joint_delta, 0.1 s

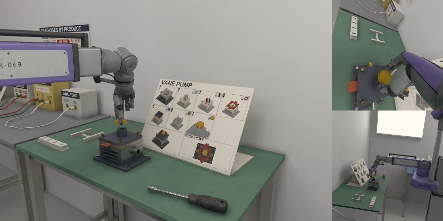R joints -2 88 53 26 -74 -63, 612 97 970, -7 -11 -99, 50 86 -13, 37, tips 15 19 122, 23 70 123, 6 71 123, -8 29 64, -17 31 57. Torso joints 699. Base. Camera 104 -678 1235, 67 70 -25, 72 -69 -1

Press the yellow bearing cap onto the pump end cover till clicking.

R506499498496495495485t501512498i499494499m500494498r500500499l501500501 B500500500
